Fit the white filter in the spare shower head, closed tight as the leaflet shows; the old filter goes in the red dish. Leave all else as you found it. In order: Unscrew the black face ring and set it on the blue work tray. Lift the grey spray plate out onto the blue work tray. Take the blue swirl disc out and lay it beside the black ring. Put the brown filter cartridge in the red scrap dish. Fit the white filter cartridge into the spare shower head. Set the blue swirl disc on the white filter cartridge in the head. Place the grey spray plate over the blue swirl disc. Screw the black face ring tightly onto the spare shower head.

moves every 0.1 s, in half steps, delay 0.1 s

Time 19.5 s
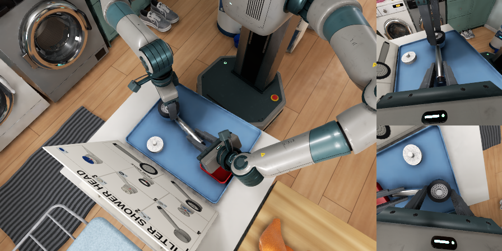C565 R475691359500600500459500591075e435631433 L496695335446558562575500566026e602613316

R500498502500492500490
R500498502500454500490
R500498502500408500500
R500498502498374500500
R500498502498358500500
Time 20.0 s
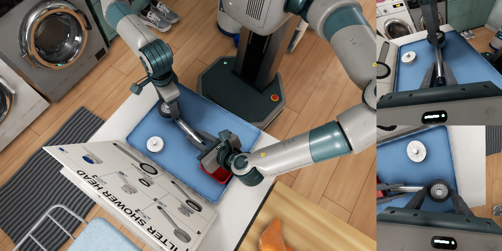C565 R475691359500600500434500575075e435632433 L496695335446558562575500566026e602613316

R500498502498356500500
R500498502498354500500
R501498502498354500500
R501498502498354500500
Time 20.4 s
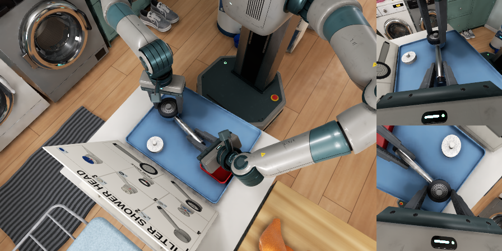C565 R475691359500600500400500502075e435632433 L496695335446558562575500566026e602613316

R501498502498354500500
R501498502498354500500
R501498502498354500500
R501498502498352500500
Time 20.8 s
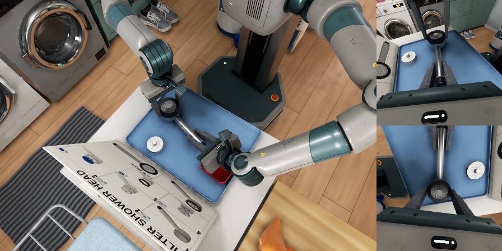C565 R475690359500600500431500428075e435633433 L496695335446558562575500566026e602613316

R501498502498352500500
R501498502498352500500
R501498502498354500500
R501498502499354498500
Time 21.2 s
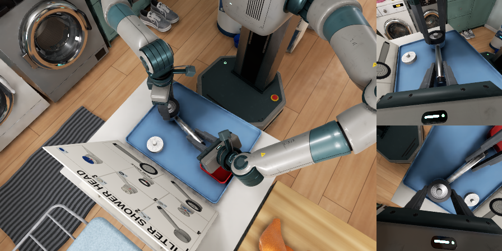C565 R475690359500600500508500400075e435633433 L496695335446558562575500566026e602613316

R501498502499354498500
R501498504499354498500
R501498504498354500500
R501496504500360500500
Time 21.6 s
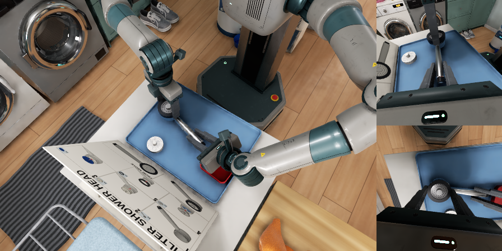C565 R475690359500600500579500439075e435634433 L496695335446558562575500566026e602613316

R501494504500386498500
R500490502500416500500
R500486502500440500500
R500484502500454500500
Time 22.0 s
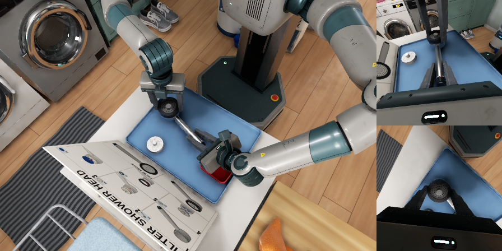C565 R475690359500600500600500498075e435633433 L496695335446558562575500566026e602613316

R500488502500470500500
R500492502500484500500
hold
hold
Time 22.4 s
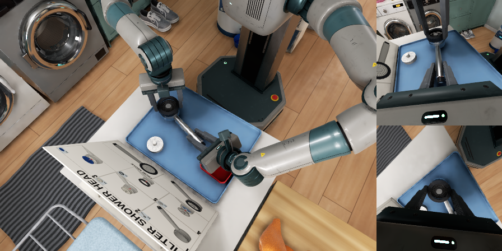C565 R475688359500600500599500515075e435633433 L496695335446558562575500566026e602613316

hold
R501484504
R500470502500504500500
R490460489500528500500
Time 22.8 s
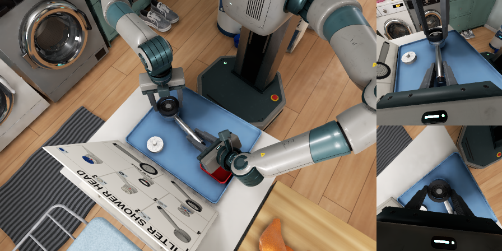C565 R475686359500600500599500515076e435632433 L496695335446558562575500566026e602613316

R479464475500558500500
R470476462500582500500
R465490455500592500500
R462500452498596501500
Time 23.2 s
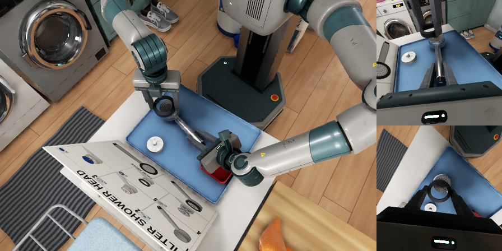C565 R471682353501600501597500476075e438628430 L496695335446558562575500566026e602613316

R461504450498598501500
R461508450498598501500
R461510450498598500500
R462518452500598500500
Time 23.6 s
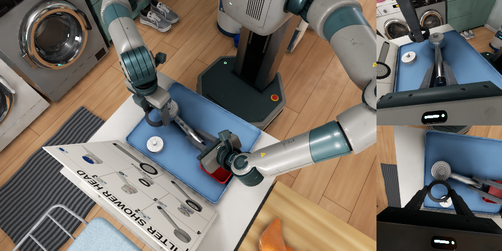C565 R465683344501600500570500428075e442628426 L496695335446558562575500566026e602613316

R465526457500598500500
R473542465500592502500
R479554475498582501500
R489560487498556501500
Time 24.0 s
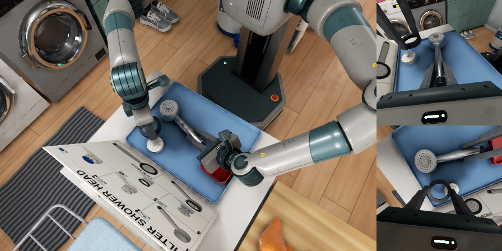C565 R460689338500600500523500403075e447631422 L496695335446558562575500566026e602613316

R495556497
R498546500
R497550505
hold
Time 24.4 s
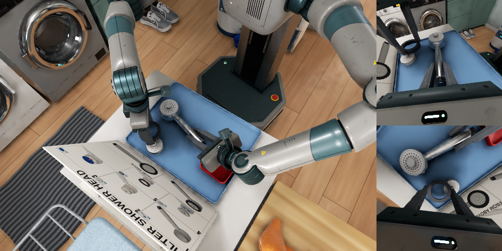C565 R459692336501600494511494401075e445634423 L496695336446558561575500566026e602613316

R497548505
hold
hold
R497532505
R497514505
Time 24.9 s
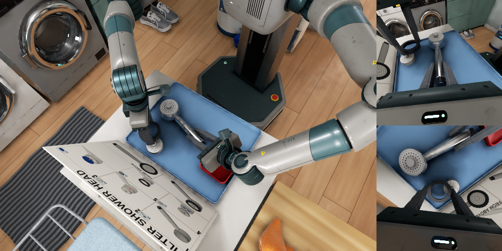C565 R459692336502600493511493401075e444634424 L496695336446558561575500566026e601614316

R497484505
R498452508511506505500
R509432512507530504500
R526422521502556500500
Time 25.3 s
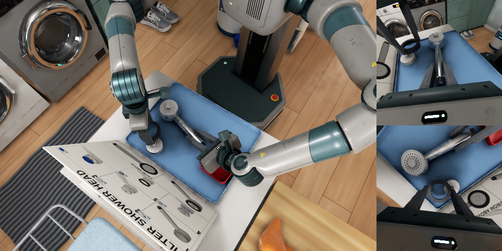C565 R459689336500600500509500400075e448630421 L495695335446557562575499566026e602613316

R546444533500580500500
R556468542500592500500
R563488548500596498500
R567496549500598498500
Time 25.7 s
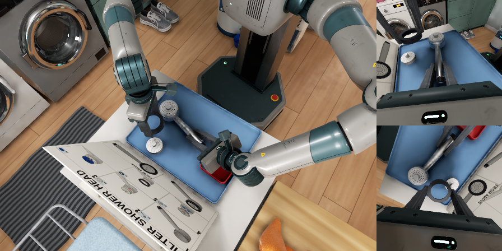C565 R466681341499600500465499406075e445626424 L495695335446558561575500566026e602613316

R569498549500598498500
R569498547500598498500
R571498548500598498500e492510506
R569498547500600498500
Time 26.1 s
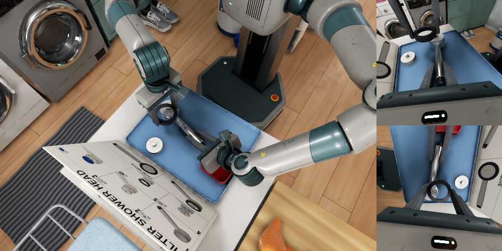C565 R477681349500600499421499439075e442626426 L496695335446558561575500566026e602613316

R569500549500600498500
R567500549500600498500
R569502549500598498500
R567508547502596499500
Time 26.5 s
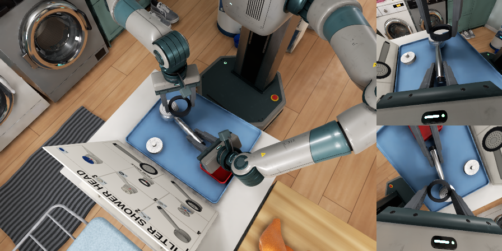C565 R488681356500600499400500491075e442626427 L496695335446558561575500566026e602613316

R560530541502584499500
R547556534502566499500
R529578523500540500500
R515584514
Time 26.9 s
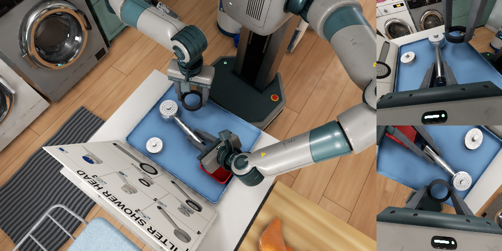C565 R498686362500600500407500536075e442629426 L496695335446558561575500566026e602613316

R505568505
R501548502
R500524502
hold
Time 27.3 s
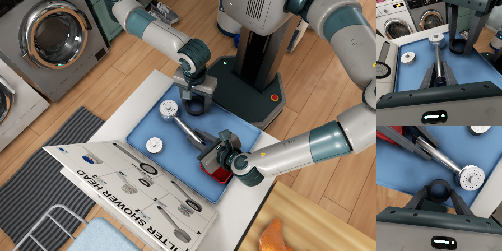C565 R499697363500600500409500540075e442635426 L496695335446558561575500566026e602613316

hold
hold
R500498502500500500513
hold
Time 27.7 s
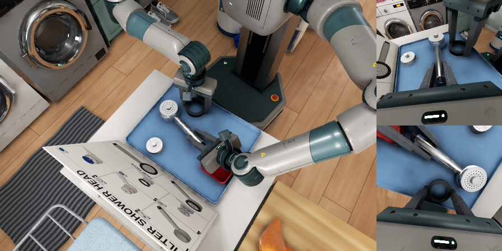C565 R499698363500600500409500540077e442635426 L496695335446558561575500566026e602613316

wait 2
R501496502
R501482502
R501460502494498499500
R500426502469486499500
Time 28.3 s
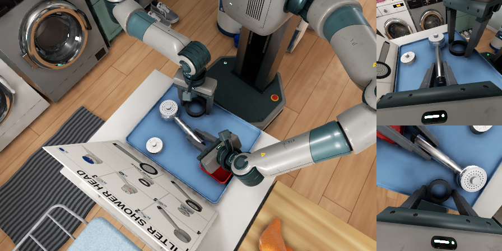C565 R499697363500600500409500540088e442634426 L496695335446558561575500566026e602613316

R495402505442472501460
R464406512421462506460
R431428521411460510460
R403460528408460515485
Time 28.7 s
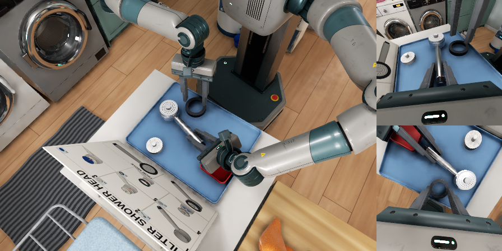C565 R496683363501595469403509525045e428630442 L496695335446558561575500566026e602613316

R392478532410462518500
R402490532419468520500
R419494528432476519500
R450496519456486514500
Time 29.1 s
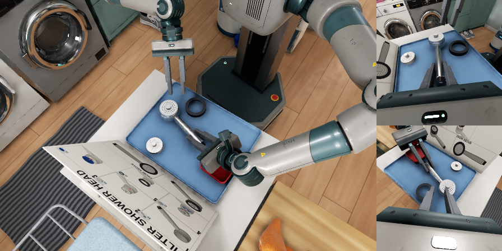C565 R479680368503569428400505500033e412645474 L496695335446558561575500566026e602613316

R475498511
hold
hold
hold
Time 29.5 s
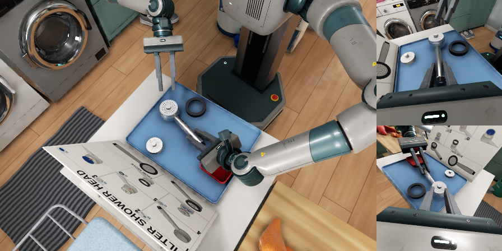C565 R475679369504558419400500495033e410650482 L496695335446558561575500566026e602613316

hold
hold
R500500502
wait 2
R503508480
R503516460e510510465
R506526440e513516452
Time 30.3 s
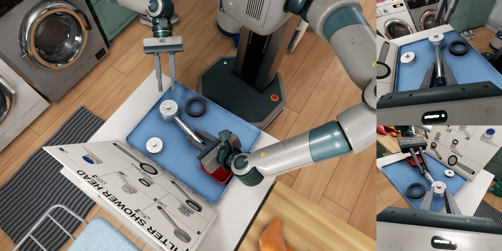C565 R474680368504558419400500496033e411651479 L496695335446558561575500566026e602613316

R503530435
R502528449
R502520466
hold
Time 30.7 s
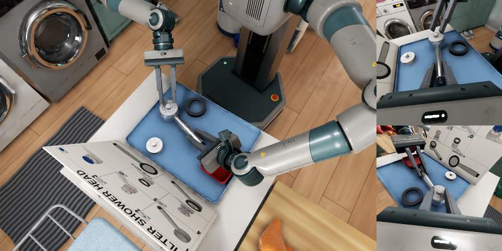C565 R475685358504558419400500496033e413654472 L495695335446558562575500566026e602613316

hold
R500500500
R500500502500500500468
hold
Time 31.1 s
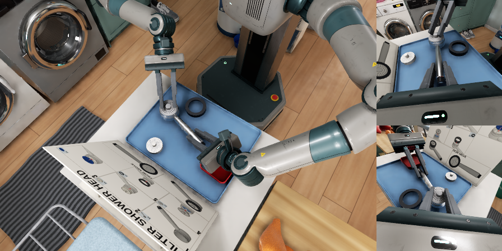C565 R475686357504558419400500496027e414655472 L495695335446558562575500566026e602613316

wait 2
R500496502
R500482502
R496468499
R476460478500502500500e497470493
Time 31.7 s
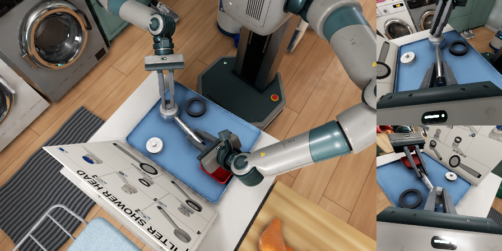C565 R475685356504558419400500496018e414654472 L495695335446558562575500566026e602613316

R452466452500506500500e502472484
R427486425500508500500e505484479
R417512417498510500500e507498477
R432540432e511524480
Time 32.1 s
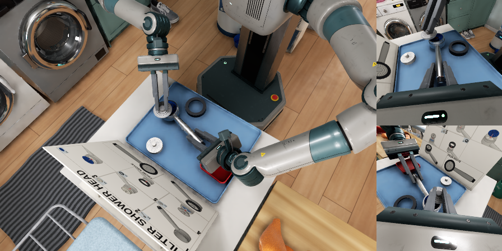C565 R467681348502559419400500498018e414650469 L495695335446558561575500566026e602613316

R454556458498506501500e509538490
R479550483
hold
hold
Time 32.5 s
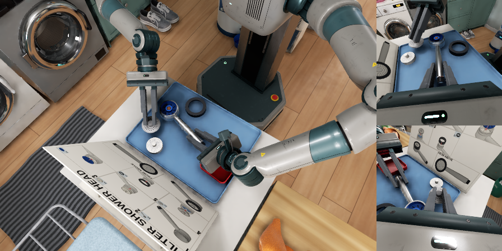C565 R460689341499558419400500501018e415655467 L495695335446558562575500566026e602613316

hold
hold
R501510502
R501520502
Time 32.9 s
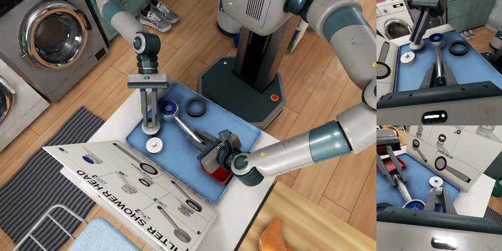C565 R460690341499558419400500502018e415655467 L495695335446558562575500566026e602613316

R500526502
R500522502
hold
hold
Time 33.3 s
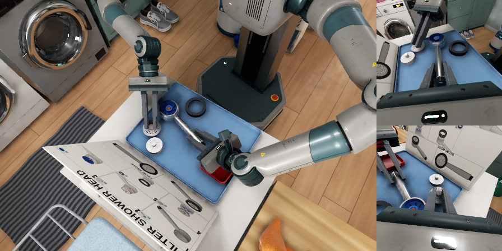C565 R460694340499558419400500502018e416658468 L495695335446558562575500566026e602613316

R501500502
hold
hold
R501498502500500500514
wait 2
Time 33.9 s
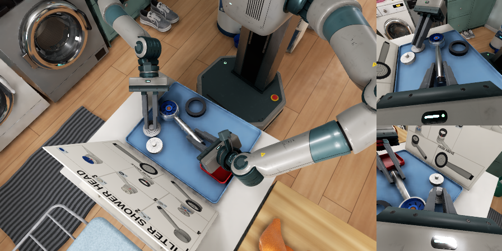C565 R460694340499558419400500502031e416659467 L495695335446558562575500566026e602613316

hold
R500490502
R500476502
R504456511500498500500
R511434525502496500500e490450506
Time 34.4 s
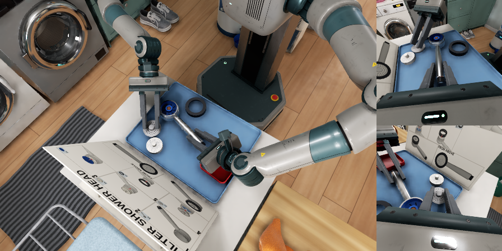C565 R460692340499558419400500502032e416657467 L495695335446558562575500566026e602613316

R525434551504496499496e485446519
R542452582506494499500e484456531
R553480605508494500500e481476547
R561494617508494500500e485488546
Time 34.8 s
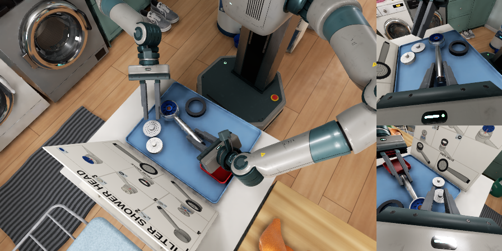C565 R464683349501560420400500499028e413649472 L495695335446558562575500566026e602613316

R556502610506494499500e487494544
R548504594506494499500
R534504566
R520502538
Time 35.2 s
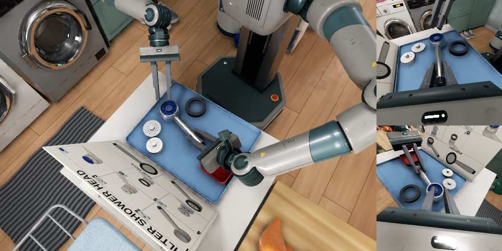C565 R473683366503563422400500496028e411649479 L495695335446558562575500566026e602613316

hold
hold
hold
hold
hold
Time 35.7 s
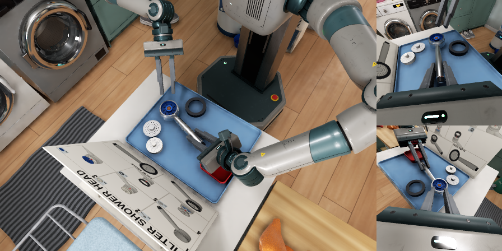C565 R475684369504563423400500495028e411649479 L495695335446558562575500566026e602613316

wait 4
R501500488
R501502469
R503506445
R502512431
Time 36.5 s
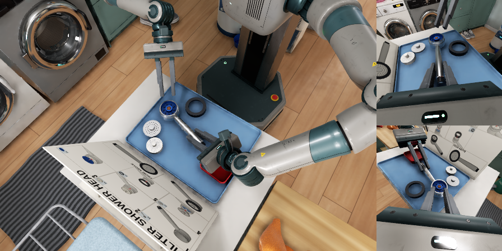C565 R475684365504563423400500495028e412649476 L496695335446558562575500566026e602613316

R504522441
R501530463e513518470
R499530485
R499522496
